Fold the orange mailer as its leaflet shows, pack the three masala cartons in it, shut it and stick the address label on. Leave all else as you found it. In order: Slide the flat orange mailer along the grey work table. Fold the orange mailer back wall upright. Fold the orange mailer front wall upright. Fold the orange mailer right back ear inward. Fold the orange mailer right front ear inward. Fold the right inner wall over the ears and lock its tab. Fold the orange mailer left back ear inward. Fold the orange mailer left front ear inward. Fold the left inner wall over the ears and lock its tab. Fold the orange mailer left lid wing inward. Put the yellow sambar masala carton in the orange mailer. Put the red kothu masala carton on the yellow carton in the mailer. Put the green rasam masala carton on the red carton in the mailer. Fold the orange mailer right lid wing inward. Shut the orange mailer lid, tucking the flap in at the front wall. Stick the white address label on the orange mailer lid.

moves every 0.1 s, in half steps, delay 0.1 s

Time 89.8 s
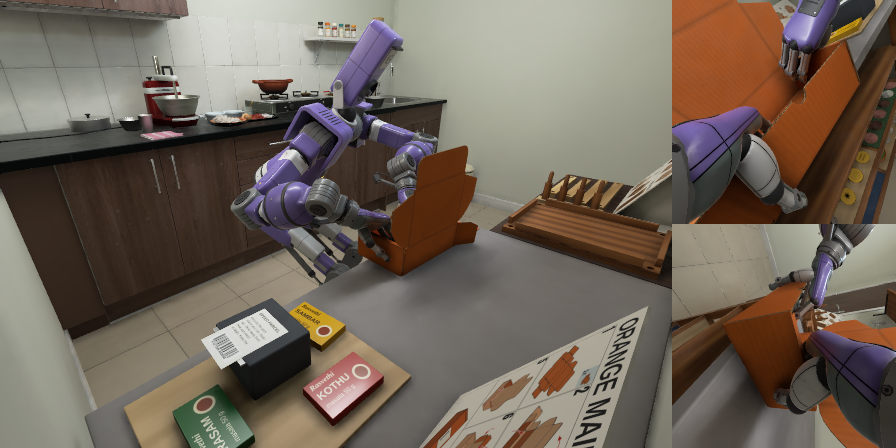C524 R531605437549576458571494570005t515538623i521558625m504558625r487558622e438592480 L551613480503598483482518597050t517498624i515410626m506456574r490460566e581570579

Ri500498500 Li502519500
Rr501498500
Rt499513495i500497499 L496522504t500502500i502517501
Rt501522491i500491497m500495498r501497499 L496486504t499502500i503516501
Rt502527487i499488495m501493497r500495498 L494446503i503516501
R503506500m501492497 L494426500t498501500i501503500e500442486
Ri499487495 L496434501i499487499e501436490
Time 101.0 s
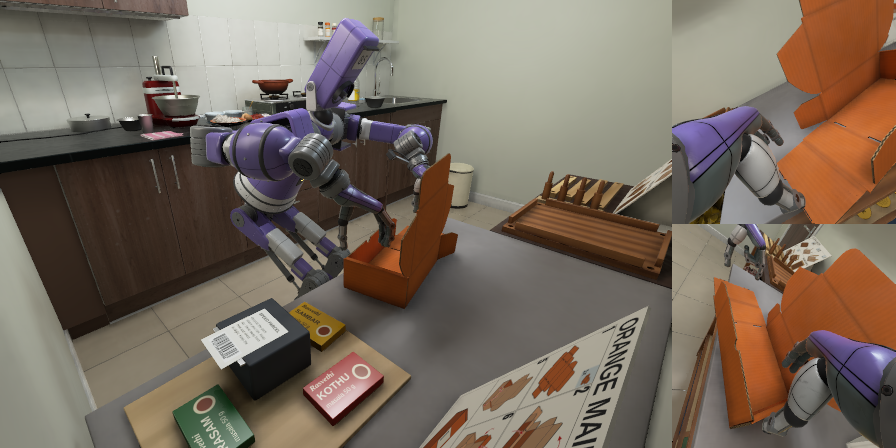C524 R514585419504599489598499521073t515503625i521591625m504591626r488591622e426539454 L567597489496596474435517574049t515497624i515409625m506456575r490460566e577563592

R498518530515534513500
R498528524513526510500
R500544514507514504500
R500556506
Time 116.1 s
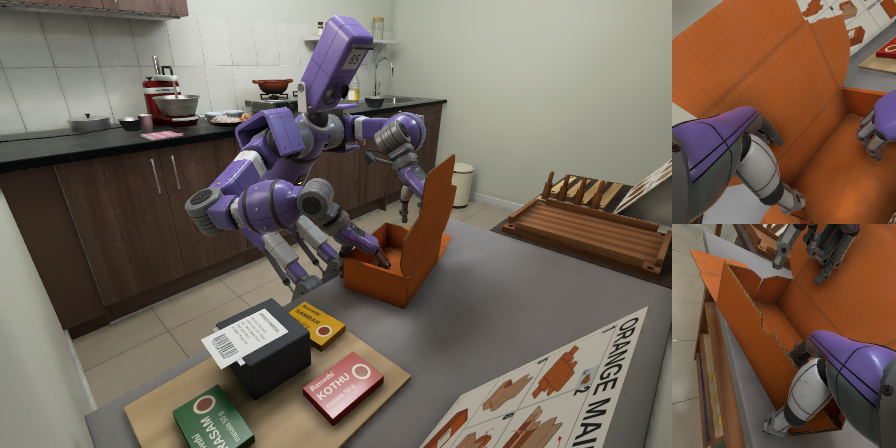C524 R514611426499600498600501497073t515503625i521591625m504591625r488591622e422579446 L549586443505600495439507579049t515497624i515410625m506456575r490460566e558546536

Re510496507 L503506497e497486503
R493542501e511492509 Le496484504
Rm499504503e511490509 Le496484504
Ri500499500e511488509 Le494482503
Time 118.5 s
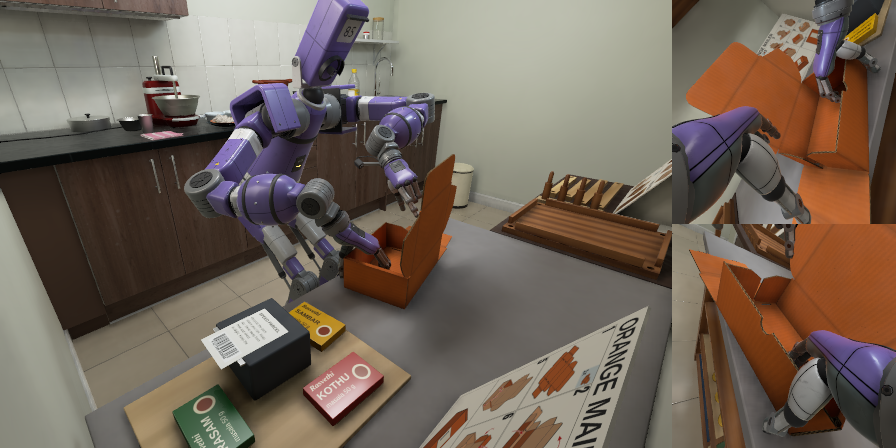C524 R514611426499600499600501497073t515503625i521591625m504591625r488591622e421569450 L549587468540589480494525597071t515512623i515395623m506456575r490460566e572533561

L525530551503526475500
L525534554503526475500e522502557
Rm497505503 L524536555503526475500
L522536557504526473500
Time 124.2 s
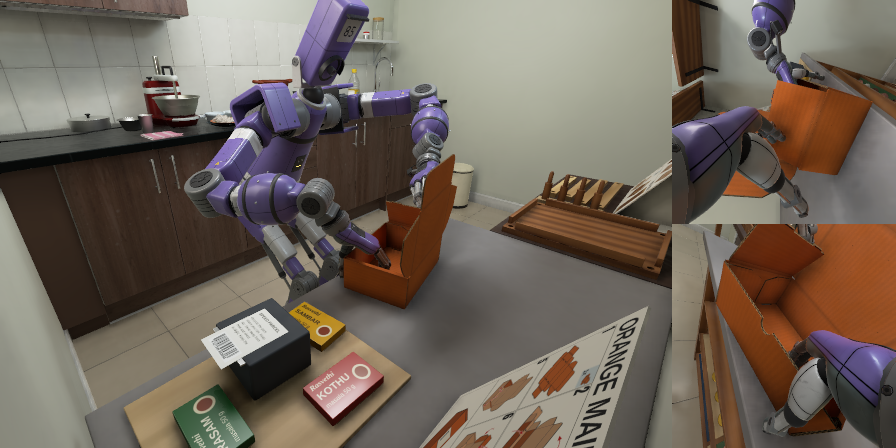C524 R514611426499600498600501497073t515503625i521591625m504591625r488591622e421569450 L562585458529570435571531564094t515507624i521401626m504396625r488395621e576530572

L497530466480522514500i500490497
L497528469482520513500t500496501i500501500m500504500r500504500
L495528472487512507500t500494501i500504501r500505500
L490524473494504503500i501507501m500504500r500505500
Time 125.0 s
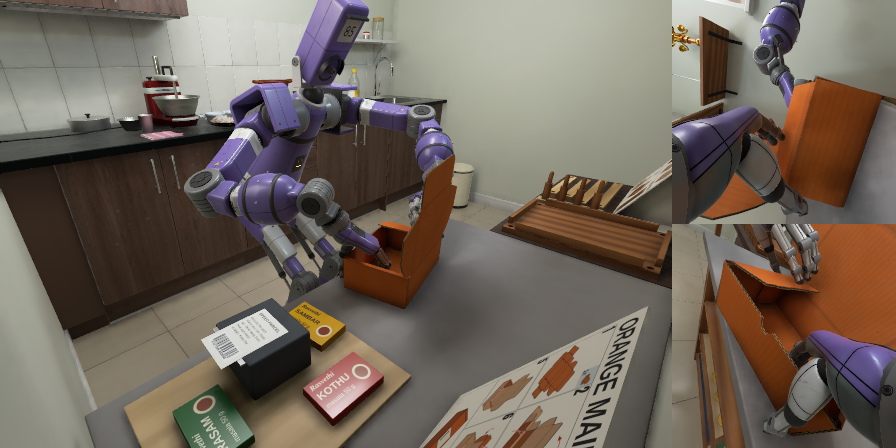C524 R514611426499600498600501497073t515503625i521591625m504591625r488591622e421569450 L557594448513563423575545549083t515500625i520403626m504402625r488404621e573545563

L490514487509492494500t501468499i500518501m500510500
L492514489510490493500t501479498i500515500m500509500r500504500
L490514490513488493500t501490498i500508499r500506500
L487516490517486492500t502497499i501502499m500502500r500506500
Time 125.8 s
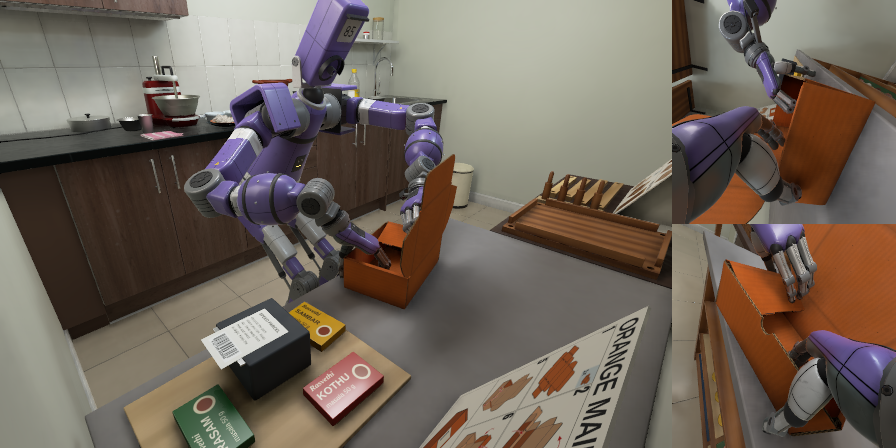C524 R514611426499600498600501497073t515503625i521591625m504591625r488591622e421569450 L554598447534573440568525569061t514488625i521414626m504411625r488413621e571542559

L496516499517484489500t501493499
L497518500517484492500t502494500i500505500m500503500r500507500
L501524501513486493500t502494500i501506500m500502500r500504500
L506526503511490494500i501506500m500503500r500503500
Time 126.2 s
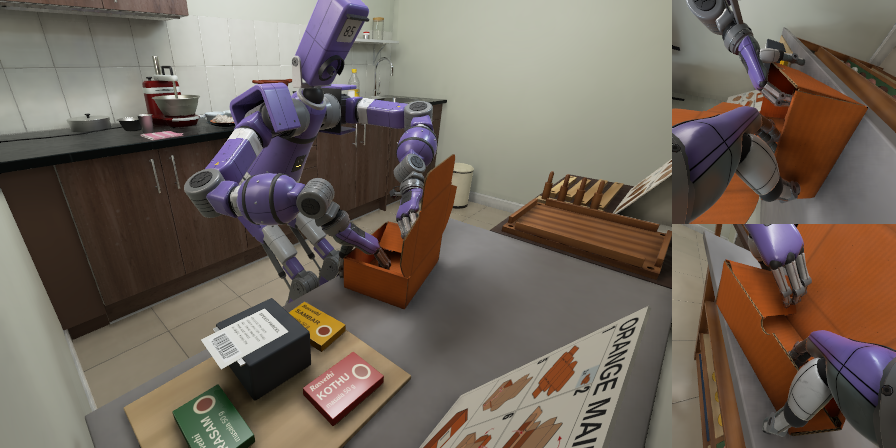C524 R514611426499600498600501497073t515503625i521591625m504591625r488591622e421569450 L554602448547576455560511579048t515482624i520419625m504419625r488422621e568541554

L506522503510492496500t501496500i501506500m500503500r500503500
L506518506507494496500t500496499i500505500m500504499r500503500
L506512506t500496499i500505500m500504499r500504500
L508504506t500496500i500505500m500504500r500504500
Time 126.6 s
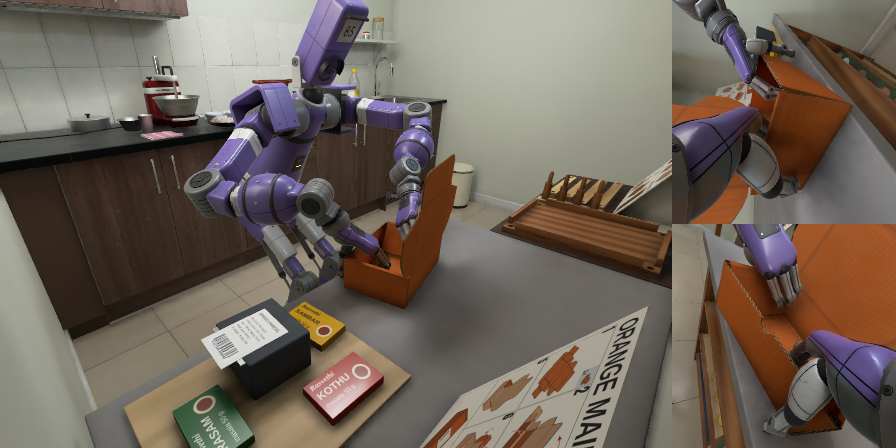C524 R514611426499600498600501497073t515503625i521591625m504591625r488591622e421569450 L554605450550576460557506582038t515476623i521424625m504423625r488426621e568541553

L508502506499502501500t500496499i500505499
Ri500499501 L508502506497504503500t500495499i500507499m500503500r500502500
Lt500493499i500509499m500503500r500502500
Lt500494499m500503499
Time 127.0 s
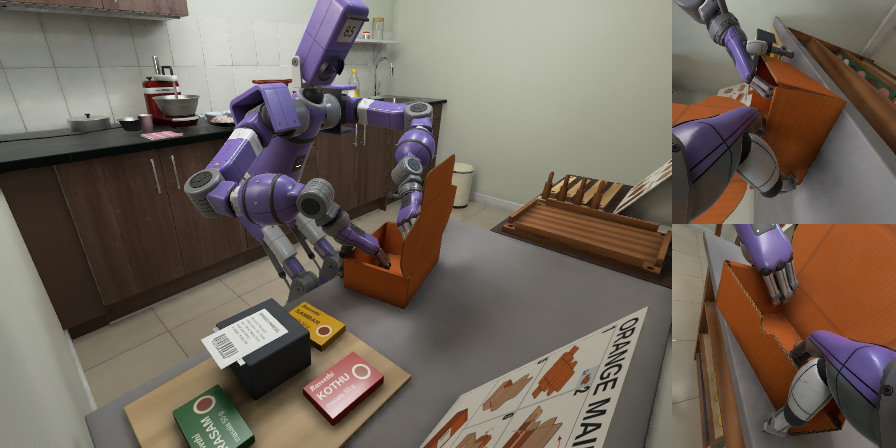C524 R514611426499600498600501497073t515503625i521591625m504591625r488591622e421569450 L555605451549577458558507581030t515471623i521426625m504427625r488430621e569541555

Lt501494499i500509499m500503499r500502500
Lt501494498i500509498m500504499r500503500
Lt501493499i500510499m500504500r500503500
Ri500499500 L503500497t500493498i500510498m500504500r500503500
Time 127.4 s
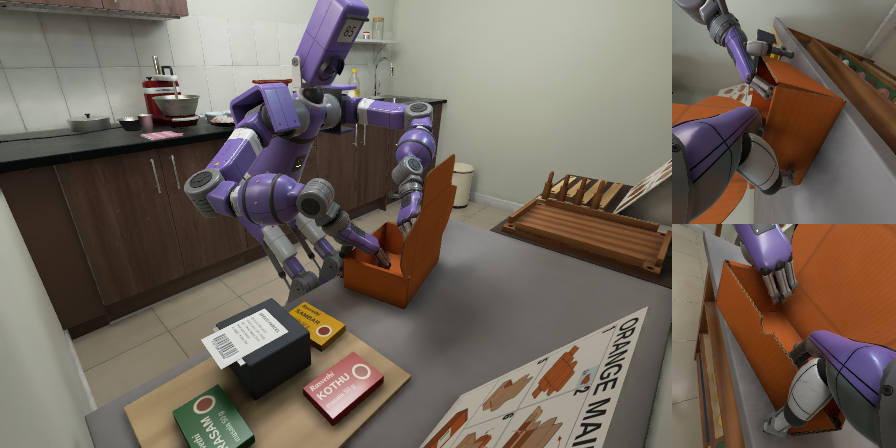C524 R514611426499600499600501497073t515503625i521591626m504591625r488591622e421569450 L555605451549577458558507581021t516466622i521429625m505431624r488432621e569541555

Rm498504503 Lt500492498i500511498m500503500
L501500496t501489497i499513497m500504499r500503500
L501498496t501488497m500504499
Lt501487496i499514497m500505499
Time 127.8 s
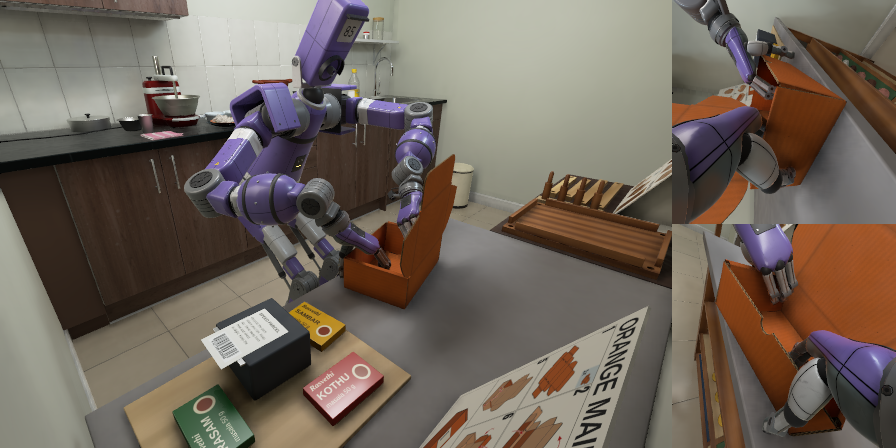C524 R514611426499600499600501497073t515503625i521591625m504591625r488591622e421569450 L555605451549577458558507581018t516466623i521431625m505434624r488436621e569541555

L503498497t501484494r500502500
Lt500483494i500515496m500505499
Lt500481493i499516496m500505499r500502500
Lt500480492i499517495m500506498
Lt501479492m500506498
Ri501499499 Lt501478491i499518495m500507498r500504499
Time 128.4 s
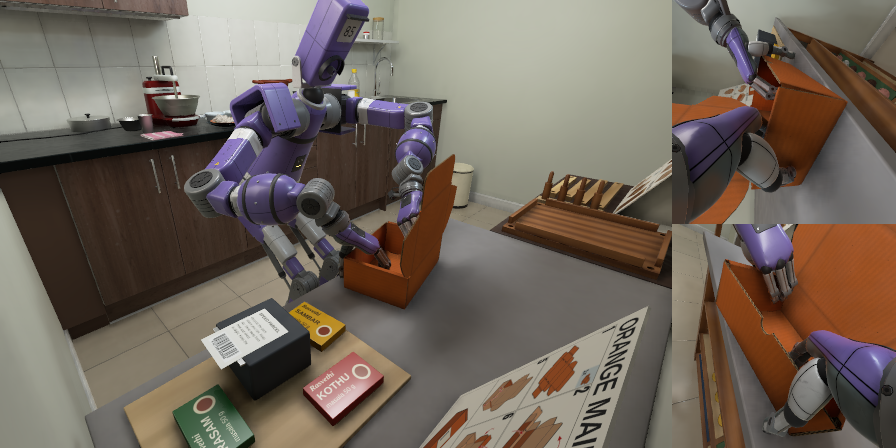C524 R514611426499600499600501497073t515503625i521591625m504591625r488591622e421569450 L555605451549577458558507581017t517465623i521432626m504435625r488438622e569541555

Lt501477490i499519494
Lt501475489i499520494m500508497
Ri500501500
Ri499501501 L501500496
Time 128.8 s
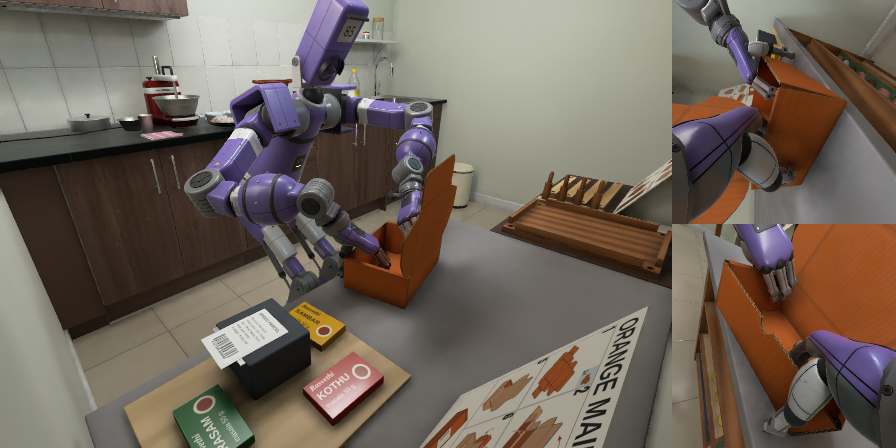C524 R514611426499600499600501497072t515503625i522590625m504591625r488591622e421569450 L555605451549577458558507581016t517465623i520433626m504435625r488439621e569541555

L501498496t501474488
L501496496
L501494496
hold
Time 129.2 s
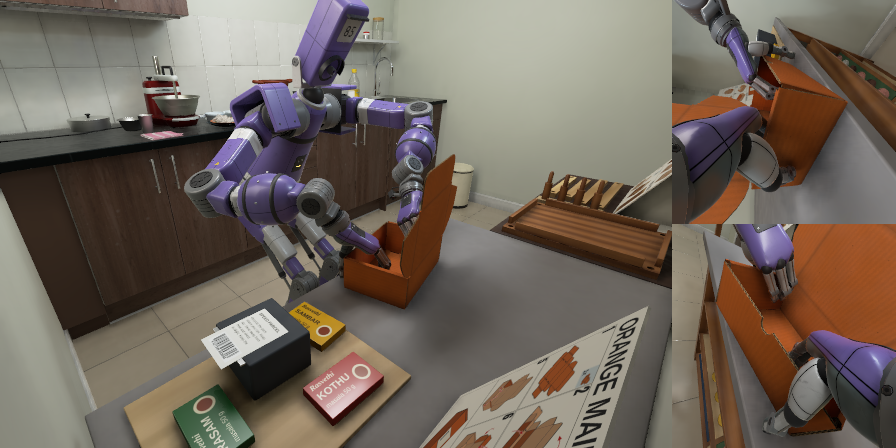C524 R514611426499600499600501497073t515503625i521591625m504591625r488591622e421569450 L556604451549577458558507581013t517464623i520435625m504437624r488439621e569540555

L499494496t500474488m500506498r500503499
L499494496
Lt500474488i500514495
Rm499505503 Lt500474488m500505499
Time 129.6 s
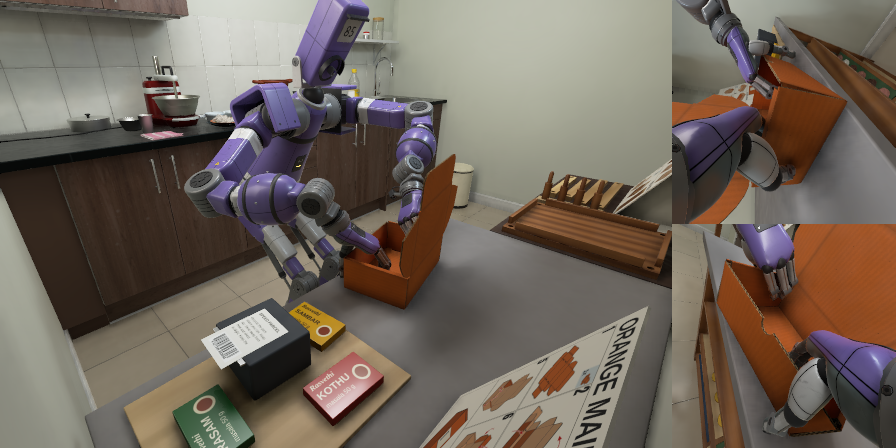C524 R514611426499600499600501497073t515503625i521591625m504591625r488591622e421569450 L556604451549577458558507581007t517462622i520440624m504440623r487440621e569540555

Li500512496m500505499r501503499
Lm500505499r501504499
Ri501499500 Lt500475488
L496498496t499478490i500510497r500503499
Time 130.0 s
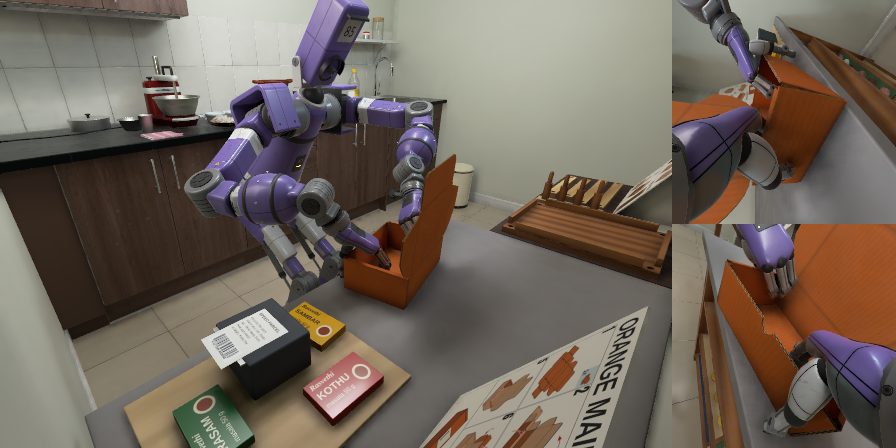C524 R514611426499600499600501497073t515503625i521591625m504591625r488591622e421569450 L556604451549577458558507581004t516461622i521442624m504441624r488441621e569540555

L496500496t498482493i500507498m500503499
L496504496t498485494i500505498m500502499
L496506496t497487495i499503499m500501500r500502500
Rm500505503 L497508497t497488496r500501500
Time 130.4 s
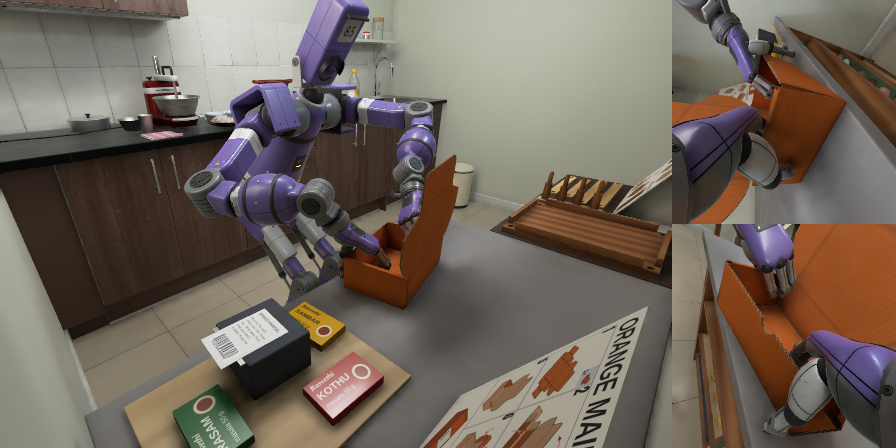C524 R514611426499600498600501497073t515503625i521591625m504591625r488591622e421569450 L556604451549576458558507581005t516462623i521442624m504441624r488441621e569540555

L497508497t497489496i500502500
L499510496t498490497i500502500m500501500r500502499
Li500501500
Lt499491497
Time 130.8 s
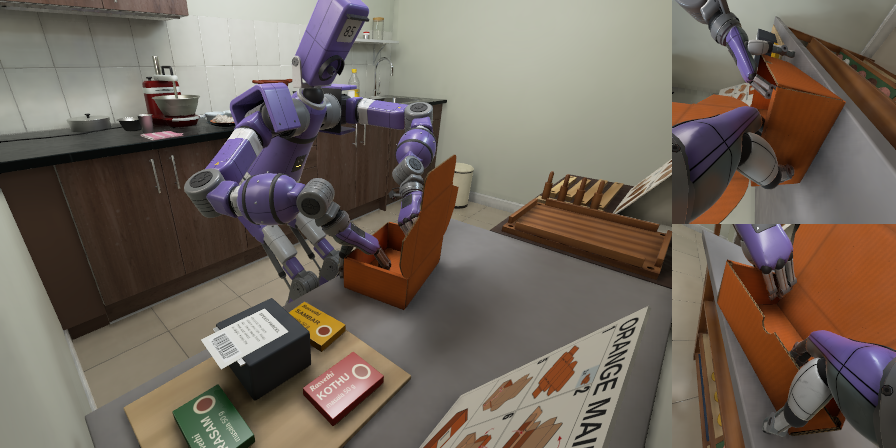C524 R514611426499600498600501497073t515503625i521591625m504592625r488591622e421569450 L556605451549576458558508581006t515462623i521441625m504441625r488441621e569541556

hold
hold
R493524501i499498500 Lt500487495i500503499m500501499
R496514501 Lt501478490i500508497m500504498r500503499
R503514497504496513500m500503503 L504508496500498500500t502473486i500511495m501506497
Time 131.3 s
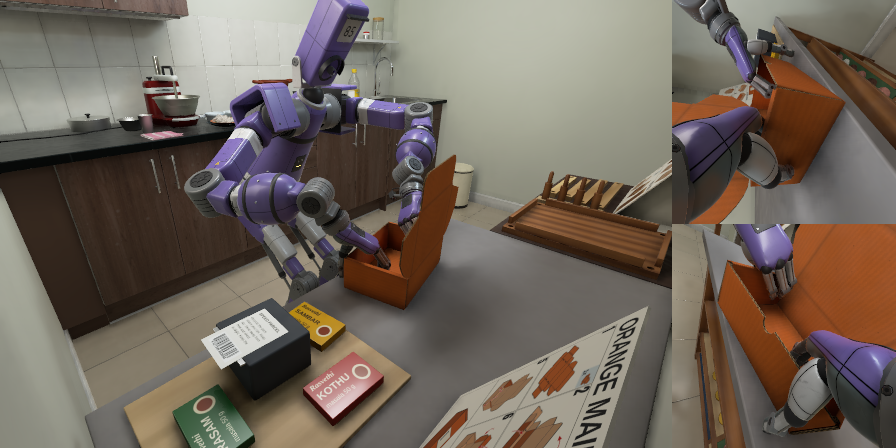C524 R513610426498600499600502497073t515503625i521590625m504593626r488591622e421569450 L556605451549576458558507581006t515462623i521441625m504441625r487441621e569541556

R514516492504494510500i500501500 L511508494500496500500t502473486r501504499
R524518487503490509500m500503501 L517508494501492501500t502473487i499512496m501507497
R533520482501488507500m500506501 L524508493501488501500m500508497
R537522478503488506500m500508501 L528508495501486501500r500506498
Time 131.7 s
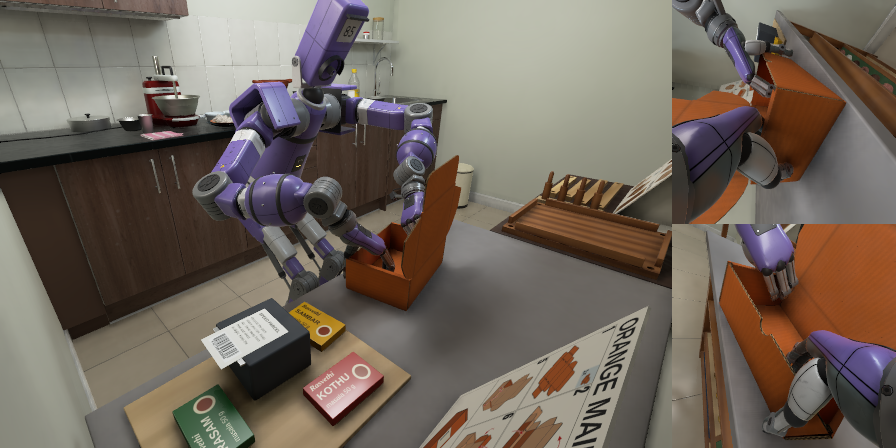C524 R518610423496600499600504503071t515503625i521590625m505587626r488591622e429571449 L559605450551576460554508584004t514460622i521441625m505440625r488439622e569542555

R541522476503488506500t500500499m499510501 L531508495501486501500t503474487i499513495
R540522478501488507500m499511501 L530508493500486500500
R537522480501488507500m499512500 L527508493500488500500e496502493
R530522482501490507500t500501500m498513501 L524508493501490501500
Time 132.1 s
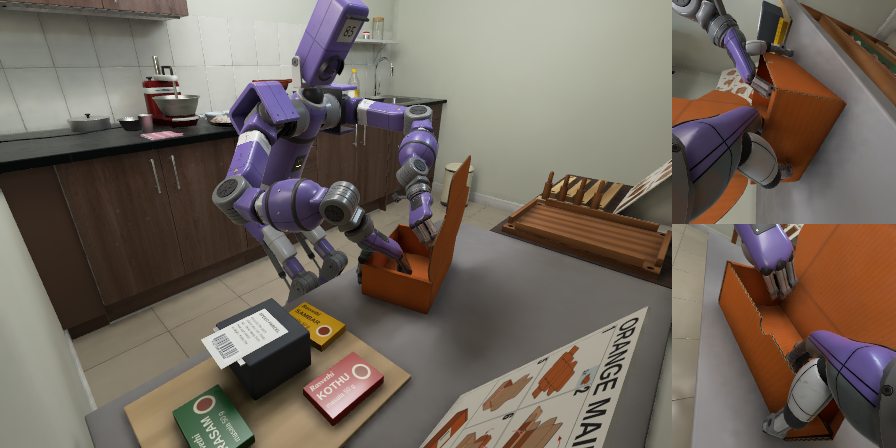C524 R525610419496600499599504511071t515503624i521590625m505586626r488591622e439573448 L564605449554576464547508588004t514460622i520441625m504440625r487439622e568543555

R523522486503492506500m498514501 L520508494501492501500
R513522493m498514501 L513508496500494500500
R506522497m498515501
Rt499500500m498515501
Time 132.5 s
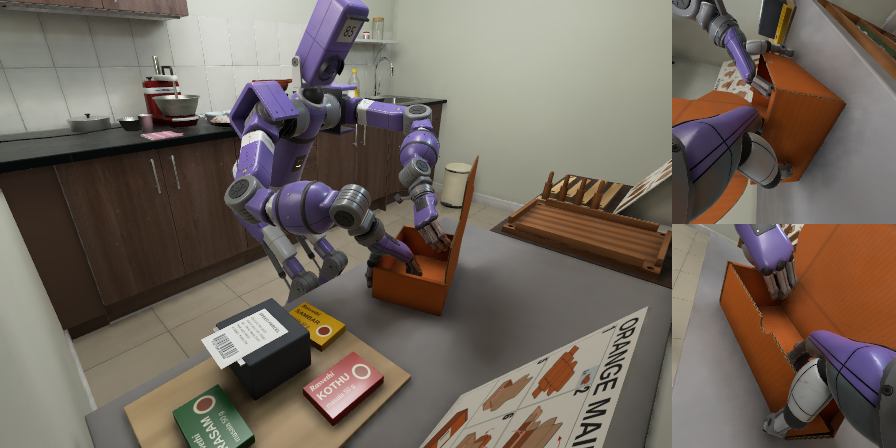C524 R529610417496600500599504515071t515503624i521591625m504588625r488591622e446572448 L567605449556576467543508590004t514460622i520441625m504440625r487439622e568543554

Rm499514501
R500522500
R500528500i501499500
R500534500
Rm499514501
R499532501m498515502
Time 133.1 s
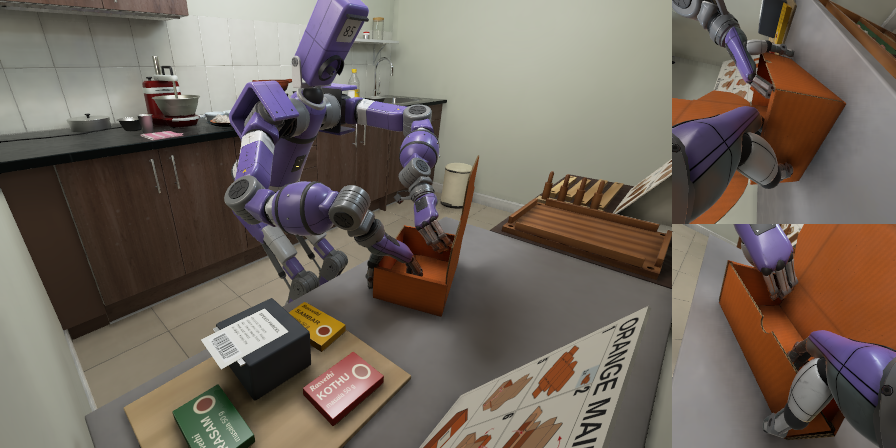C524 R530611417498600500599502515072t515503624i521591625m504589624r488591622e446573448 L567605449556576467543508590004t514460622i520441625m504440625r487439622e568543553

R499530501i500499501
hold
Rm498516502
hold
Lt503480491i500509497m500507497r501505499
Rm498517501 Lt501493497i500503499m500502499r500502500
Ri500498500 Lt500501500i500499500m500499500r500499500
Lt500501500i500499500m500499500
Lt500501500i500498500m500498500r500498499
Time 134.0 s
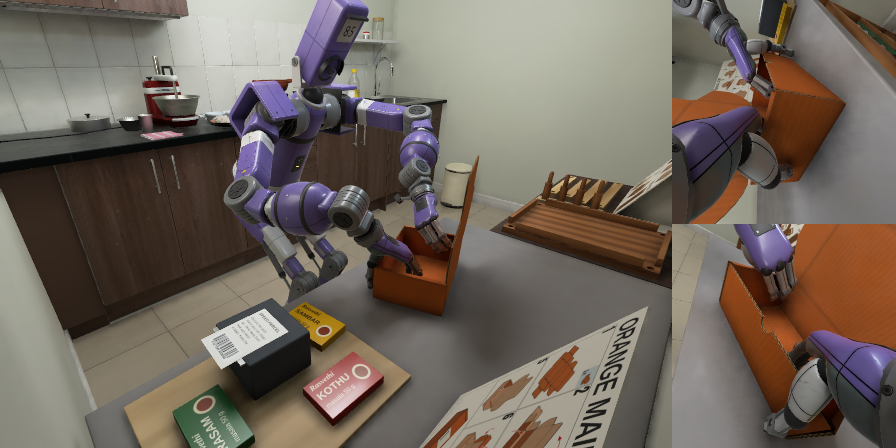C524 R529611417498600500599502515072t515503624i521591626m504590625r488591622e446573448 L567605449556576467543508590006t514461623i520441625m504439625r487439622e568543553

Lt500502500i500498500m500498500r500498500
Lt500508500i500494500m500494500r500495500
Rm498518501 Lt501513501i500490500m500491500r500492500
Ri500498500 Li501492500m500493500
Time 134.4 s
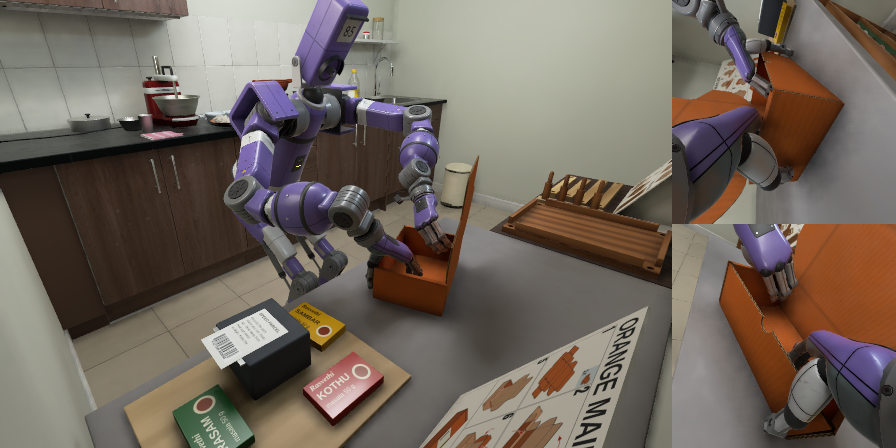C524 R530611417498600500599502515072t515503624i521591626m504590625r488591622e446573448 L567606449556576467543508590016t514466623i520436625m504435625r487434622e568543554

Lt501507501i501496500m500497500r501496500
Lt501503501
hold
hold
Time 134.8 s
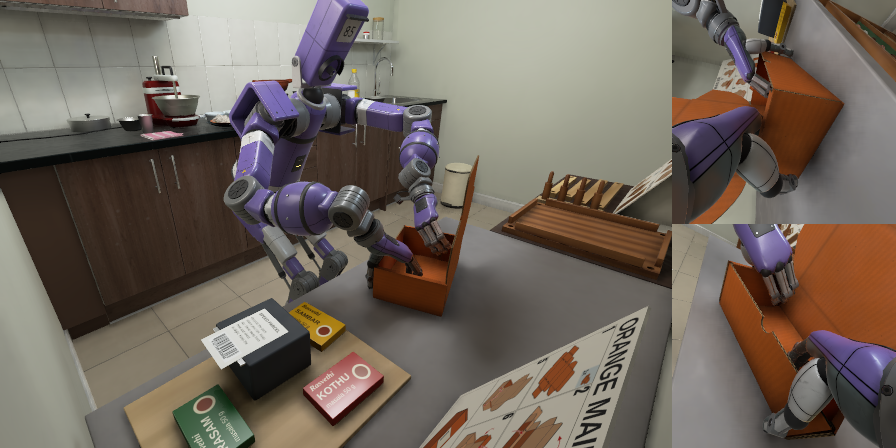C524 R530611417498600500599502515072t515503624i521591625m504590625r488591622e446573448 L567606449556576467543508590031t515476624i521430625m504430625r488429622e568543554

hold
L500498500t500503500i500498500m500497500r500498500
L484476507t500508500i500493500m500492500r500493500
Rm498519501 L467448512t500503500i500498500m500498500r500498500
L466430514t500506500i500494500m500495500r500494500
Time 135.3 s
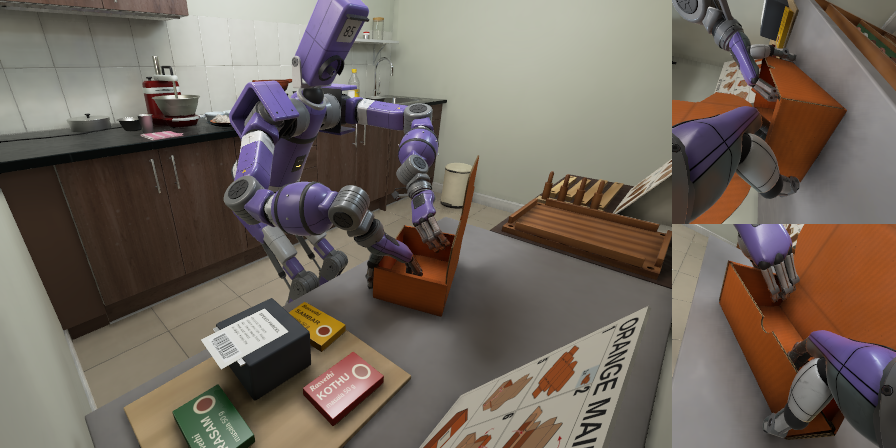C524 R530611417498600500599502515072t515503624i521591625m504590625r488591622e446573448 L563600451556576467543508590041t515481624i521425625m504424625r488424622e569540555

L473424513501498501500t500509500i500491500m500492500r500491500
L490448513499486507500t500511500i500489500m500489500r500489500e506466511
Ri500498500 L504476513494474514500e504492507
L513490513493468516500e506510509
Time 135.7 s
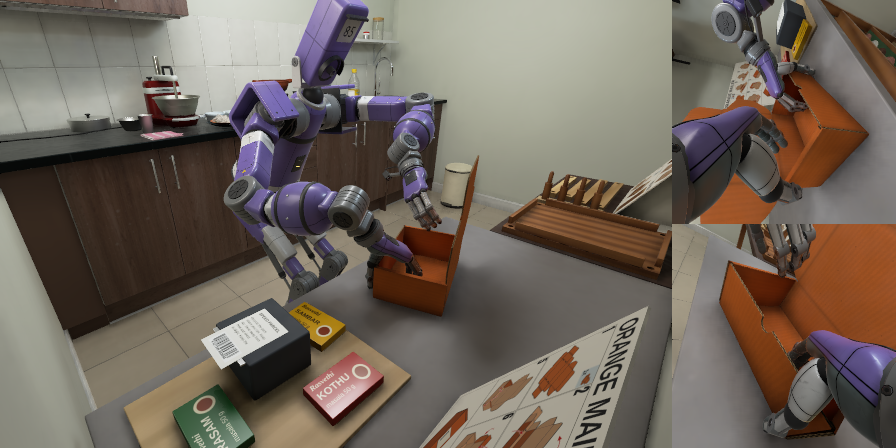C524 R529611417498600500599502515072t515503624i521591625m504590625r488591622e446573448 L560588454555578471533512594060t515490625i521415625m504415625r488415622e570533558

L513492513493466516500
L510494513493466516500
L508492511494468514500
R500530500 L508492511496466516500
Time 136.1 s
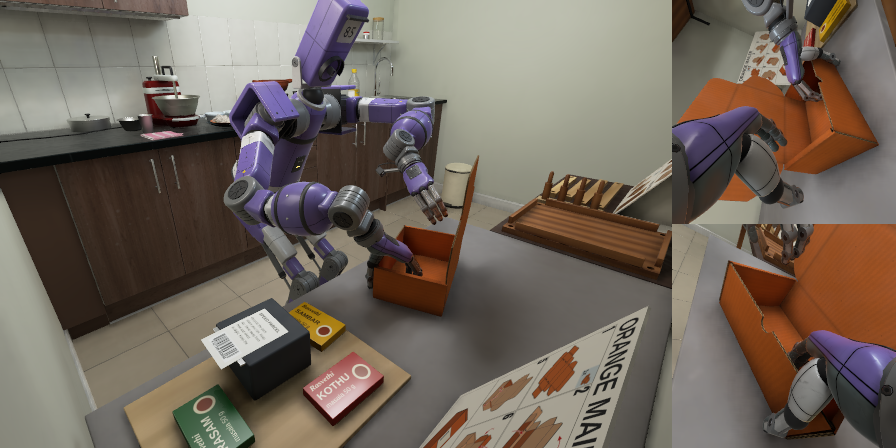C524 R529611417498600500599502515071t515503624i521590625m504590625r488591622e446573448 L561586458552583479508519598062t515492624i521415625m504414625r488414622e571536559

L508492509496466516500
L508492509494468517500e496498493
L508492509494468517500
L510490510496468516500
